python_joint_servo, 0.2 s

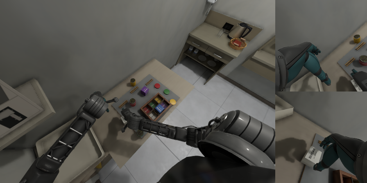R joints -10 11 -30 105 -22 -64 48, 416 -116 115, 0 0 -100, 98 -17 0, 72, tips 15 3 125, 24 90 126, 7 90 126, -10 40 66. L joints 62 18 -77 102 30 -85 68, 517 -49 357, 0 0 -100, -98 18 0, 96, tips 15 12 123, 21 -106 124, 4 -106 125, -13 -107 122. Torso joints 562. Base. Camera 207 -44 927, 34 -33 -88, -69 -72 0
right.servo_j([-0.174, 0.200, -0.527, 1.840, -0.382, -1.120, 0.836])
right.gripper.move(0.072)
right.move_thumb(0.015, 0.003, 0.125)
right.move_index(0.024, 0.090, 0.126)
right.move_middle(0.007, 0.090, 0.126)
right.move_ring(-0.010, 0.040, 0.066)
left.servo_j([1.076, 0.314, -1.337, 1.784, 0.524, -1.483, 1.180])
left.gripper.move(0.096)
left.move_thumb(0.015, 0.012, 0.123)
left.move_index(0.021, -0.106, 0.124)
left.move_middle(0.004, -0.106, 0.125)
left.move_ring(-0.013, -0.107, 0.122)
torso.move(0.562)
base.move(0.000, 0.000, 0.000)

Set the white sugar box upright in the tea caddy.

right.servo_j([-0.121, 0.213, -0.587, 1.790, -0.386, -1.134, 0.908])
right.move_index(0.024, 0.091, 0.126)
right.move_ring(-0.010, 0.040, 0.065)
left.servo_j([1.076, 0.314, -1.337, 1.786, 0.525, -1.484, 1.181])
